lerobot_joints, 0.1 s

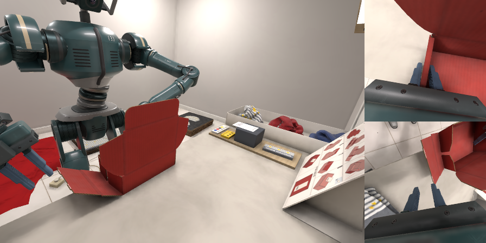R joints 47 70 -54 105 -87 68 -147, 448 -289 940, 16 42 -90, 5 90 43, 31. L joints 73 28 -115 112 -150 81 -78, 428 117 823, 53 15 -84, 3 -99 -16, 18. Torso joints 439. Base. Camera 889 -302 1223, -63 69 -37, 72 69 7
{"right_j1.pos": 47.2, "right_j2.pos": 69.6, "right_j3.pos": -54.4, "right_j4.pos": 104.9, "right_j5.pos": -87.4, "right_j6.pos": 68.1, "right_j7.pos": -147.4, "right_grip.pos": 28, "left_j1.pos": 72.7, "left_j2.pos": 27.9, "left_j3.pos": -114.7, "left_j4.pos": 111.8, "left_j5.pos": -150.0, "left_j6.pos": 80.8, "left_j7.pos": -78.5, "left_grip.pos": 17, "t1.pos": 439.1, "forward.pos": 0.0, "left.pos": 0.0, "turn_left.pos": 0.0}

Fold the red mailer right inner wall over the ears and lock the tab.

{"right_j1.pos": 46.2, "right_j2.pos": 69.6, "right_j3.pos": -54.0, "right_j4.pos": 101.9, "right_j5.pos": -85.2, "right_j6.pos": 67.5, "right_j7.pos": -156.6, "right_grip.pos": 28, "left_j1.pos": 72.2, "left_j2.pos": 26.8, "left_j3.pos": -115.3, "left_j4.pos": 110.8, "left_j5.pos": -150.9, "left_j6.pos": 82.0, "left_j7.pos": -78.0, "left_grip.pos": 14, "t1.pos": 438.7, "forward.pos": 0.0, "left.pos": 0.0, "turn_left.pos": 0.0}
